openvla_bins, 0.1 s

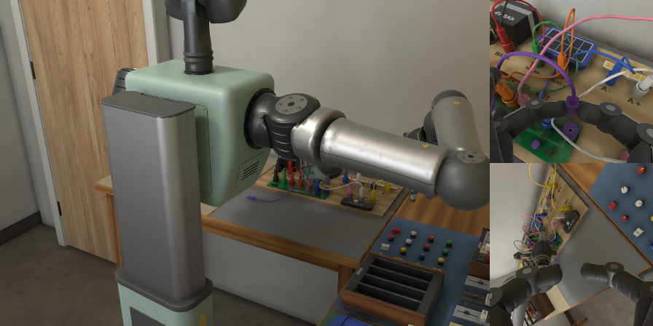R 436 -3 1385, -2 36 93, 16 92 -36, 16, tips 0 -18 129, 23 102 130, 0 16 131, -23 102 129. L 283 34 1810, 11 15 98, 99 3 -11, 6, tips 0 13 129, 23 -77 146, 0 -11 130, -23 -77 146. Base. Camera 849, -3 -91 -40

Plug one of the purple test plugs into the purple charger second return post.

128 128 128 128 128 128 31 128 128 128 128 128 128 128 128 128 128 128 128 128 137 126 128 128 128 0 128 128 128 128 128 128 128 128 128 128 128 128 128 128 128
